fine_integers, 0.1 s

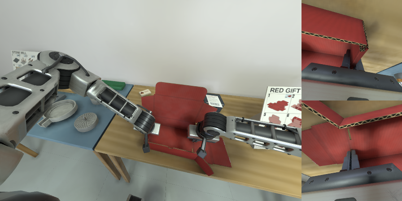R 422 -131 792, 27 1 -96, -3 100 0, 2. L 417 101 796, 44 4 -90, -1 100 4, 10. Base. Camera 121 20 1259, 74 18 -64, 24 -97 0
42228,-13083,79162,-432,28640,44,236,41681,10145,79571,-60,26874,618,1017,0,0,0

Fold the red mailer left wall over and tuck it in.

42060,-13300,78311,-427,28786,-132,0,41784,10294,79430,-172,26866,1026,0,2,1,1
